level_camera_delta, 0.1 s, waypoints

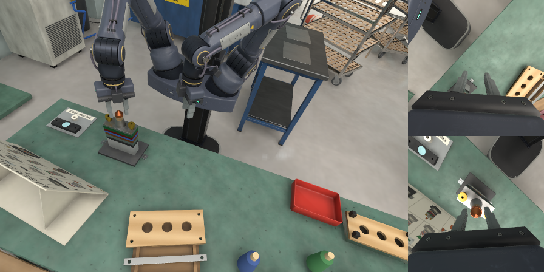R -210 570 602, 0 100 0, 90 0 43, 40. L 27 541 622, 0 100 0, 38 0 -93, 39. Base. Camera 1576, 11 73 68, 99 -16 0

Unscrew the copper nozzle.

R500500500500581500500 L500501499 B501501500
